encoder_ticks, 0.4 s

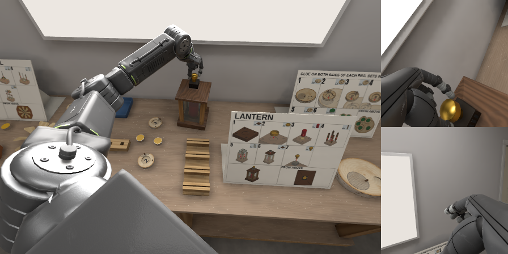R joints 113 59 -56 98 -91 71 -113, 509 -215 745, 37 69 -62, 92 -19 33, 81, tips 13 -10 103, 18 89 104, 3 89 105, -11 90 102, -24 88 86. L joints 51 55 -37 76 54 -67 14, 620 432 268, -2 2 -100, -100 -8 2, 16, tips 3 -19 105, 25 -57 106, 5 -38 58, -8 -35 52, -18 -33 47. Torso joints 941. Base. Head 39 51. Camera 114 48 706, 49 39 -78, 62 -78 0
3331,2719,1412,3159,1014,2854,763,81,13,-10,103,18,89,104,3,89,105,-11,90,102,-24,88,86,2629,2669,1623,2916,2667,1281,2203,16,3,-19,105,25,-57,106,5,-38,58,-8,-35,52,-18,-33,47,941,0,0,2048,2488,2626

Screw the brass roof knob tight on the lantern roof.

3331,2719,1412,3159,1014,2854,763,81,13,-10,103,18,89,104,3,89,105,-11,90,102,-24,88,86,2629,2669,1623,2916,2667,1281,2203,2,16,-26,104,14,-51,105,5,-38,59,-8,-35,52,-17,-33,46,941,0,0,2048,2489,2626
